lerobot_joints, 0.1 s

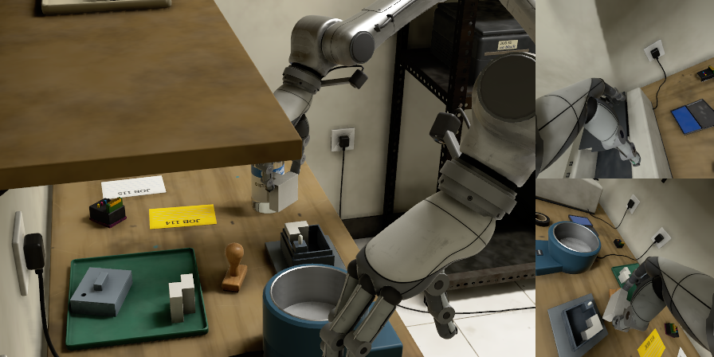R joints 57 123 -71 119 118 -34 -15, 458 -579 178, 1 -1 -100, 95 31 1, 35, tips 12 11 134, 17 79 135, 7 47 76, -11 44 68. L joints 102 36 -63 78 -110 90 -118, 673 -27 318, 0 0 -100, -100 0 0, 104, tips 9 10 133, 25 -112 135, 6 -113 135, -11 -113 131. Torso joints 633. Base. Camera 1039 397 773, -44 -77 -47, -87 49 0
{"right_j1.pos": 57.2, "right_j2.pos": 122.9, "right_j3.pos": -70.8, "right_j4.pos": 118.8, "right_j5.pos": 117.8, "right_j6.pos": -34.5, "right_j7.pos": -14.6, "right_grip.pos": 34, "right_thumb_x.pos": 12.2, "right_thumb_y.pos": 11.4, "right_thumb_z.pos": 133.7, "right_index_x.pos": 16.9, "right_index_y.pos": 79.1, "right_index_z.pos": 135.1, "right_middle_x.pos": 6.8, "right_middle_y.pos": 47.0, "right_middle_z.pos": 76.1, "right_ring_x.pos": -10.8, "right_ring_y.pos": 43.9, "right_ring_z.pos": 67.5, "left_j1.pos": 101.5, "left_j2.pos": 36.2, "left_j3.pos": -63.2, "left_j4.pos": 78.0, "left_j5.pos": -110.1, "left_j6.pos": 89.5, "left_j7.pos": -118.3, "left_grip.pos": 100, "left_thumb_x.pos": 8.8, "left_thumb_y.pos": 9.9, "left_thumb_z.pos": 133.1, "left_index_x.pos": 24.9, "left_index_y.pos": -112.4, "left_index_z.pos": 134.9, "left_middle_x.pos": 6.5, "left_middle_y.pos": -112.6, "left_middle_z.pos": 135.3, "left_ring_x.pos": -11.4, "left_ring_y.pos": -113.2, "left_ring_z.pos": 131.3, "t1.pos": 633.4, "forward.pos": 0.0, "left.pos": 0.0, "turn_left.pos": 0.0}

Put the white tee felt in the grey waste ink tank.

{"right_j1.pos": 61.0, "right_j2.pos": 122.6, "right_j3.pos": -73.7, "right_j4.pos": 116.1, "right_j5.pos": 128.8, "right_j6.pos": -39.9, "right_j7.pos": -32.5, "right_grip.pos": 31, "right_thumb_x.pos": 11.9, "right_thumb_y.pos": 13.9, "right_thumb_z.pos": 133.3, "right_index_x.pos": 17.1, "right_index_y.pos": 76.8, "right_index_z.pos": 134.8, "right_middle_x.pos": 6.8, "right_middle_y.pos": 47.0, "right_middle_z.pos": 76.0, "right_ring_x.pos": -10.8, "right_ring_y.pos": 43.9, "right_ring_z.pos": 67.4, "left_j1.pos": 101.5, "left_j2.pos": 36.2, "left_j3.pos": -63.3, "left_j4.pos": 78.0, "left_j5.pos": -110.1, "left_j6.pos": 89.5, "left_j7.pos": -118.3, "left_grip.pos": 100, "left_thumb_x.pos": 8.8, "left_thumb_y.pos": 9.9, "left_thumb_z.pos": 133.1, "left_index_x.pos": 24.9, "left_index_y.pos": -112.4, "left_index_z.pos": 134.9, "left_middle_x.pos": 6.5, "left_middle_y.pos": -112.6, "left_middle_z.pos": 135.3, "left_ring_x.pos": -11.4, "left_ring_y.pos": -113.2, "left_ring_z.pos": 131.3, "t1.pos": 633.4, "forward.pos": -0.1, "left.pos": 0.1, "turn_left.pos": 0.0}
